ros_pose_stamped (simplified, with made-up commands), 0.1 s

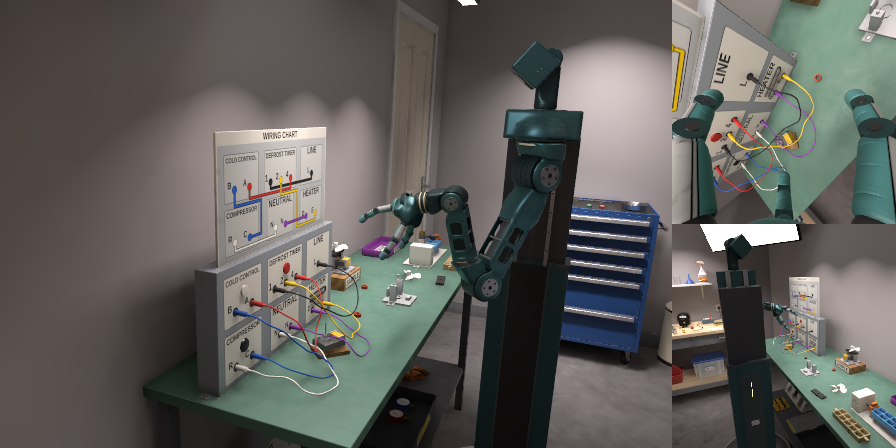R 241 -386 1139, -3 -62 -79, 5 78 -62, 148, tips 0 -84 153, 73 42 153, -73 42 152. Base. Camera 1639 91 1504, -89 -40 -21, -42 91 3
pose: {position: {x: 0.2413, y: -0.3864, z: 1.1395}, orientation: {x: -0.029, y: -0.945, z: 0.327, w: 0.009}}
gripper: {position: 0.1478}
thumb: {thumb_x: 0.0000, thumb_y: -0.0841, thumb_z: 0.1527}
index: {index_x: 0.0732, index_y: 0.0422, index_z: 0.1528}
middle: {middle_x: -0.0727, middle_y: 0.0420, middle_z: 0.1522}
base: {forward: 0.0000, left: 0.0000, turn_left: 0.000}

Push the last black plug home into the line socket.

finished: true
